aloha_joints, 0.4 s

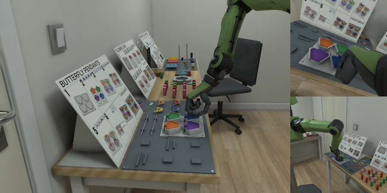R joints -57 99 123 -34 124, 350 -356 22, -2 23 -97, 93 -35 -10, 0, tips 17 37 106, 19 52 108, 7 45 63, -10 42 56. Torso joints 681. Base. Camera 614 507 421, -7 -94 -32, -99 9 -6
[-0.999, 1.727, 2.143, -0.601, 2.161, 0.00, 0.017, 0.037, 0.106, 0.019, 0.052, 0.108, 0.007, 0.045, 0.063, -0.010, 0.042, 0.056, 0.681, 0.000, 0.000, 0.000]

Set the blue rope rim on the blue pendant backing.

[-1.003, 1.740, 2.135, -0.583, 2.180, 0.00, 0.018, 0.042, 0.104, 0.020, 0.047, 0.105, 0.007, 0.045, 0.063, -0.010, 0.042, 0.056, 0.680, 0.000, 0.000, 0.000]
